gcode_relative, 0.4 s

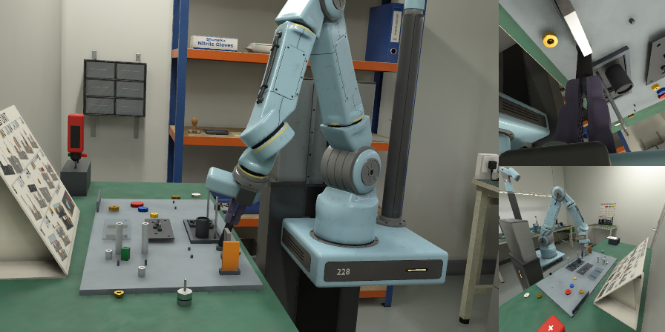R 219 -311 88, -33 -21 -92, -13 -96 26, 4. Base. Camera 1245 -527 383, -96 23 -18, 22 97 6

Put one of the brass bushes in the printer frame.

G91 G1 X-17.9 Y-9.8 Z5.3 A8.5 B-13.5 C-1.2 S0.0
